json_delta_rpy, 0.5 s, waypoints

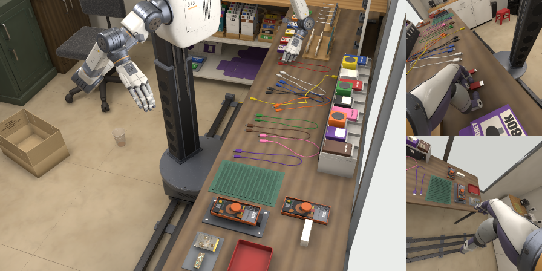R 359 -480 371, 0 0 -100, 100 0 0, 96, tips 15 -12 123, 21 106 124, 4 106 125, -13 107 122, -28 104 102. L 180 517 -4, -31 -14 -94, -43 90 1, 12, tips 18 -27 106, 17 -67 107, 7 -43 74, -10 -40 66, -22 -39 60. Base. Camera 1426 -1067 1237, -59 46 -66, 66 75 -6

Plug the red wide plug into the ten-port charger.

{"right": {"position": {"x": 1.0, "y": 0.0, "z": 1.5}, "rotation": {"roll": -0.1, "pitch": 0.0, "yaw": 0.0}}, "left": {"rotation": {"roll": 0.1, "pitch": 0.0, "yaw": 0.0}, "grip": 0.06, "thumb": {"thumb_x": -0.1, "thumb_y": -4.5, "thumb_z": 0.0}, "index": {"index_x": 1.2, "index_y": 6.5, "index_z": 0.9}, "middle": {"middle_x": 0.0, "middle_y": 0.0, "middle_z": 0.1}, "ring": {"ring_x": -0.1, "ring_y": 0.0, "ring_z": -0.6}, "little": {"little_x": 0.1, "little_y": 0.0, "little_z": 0.1}}, "base": {"forward": 0.0, "left": -0.1, "turn_left": 0.0}}
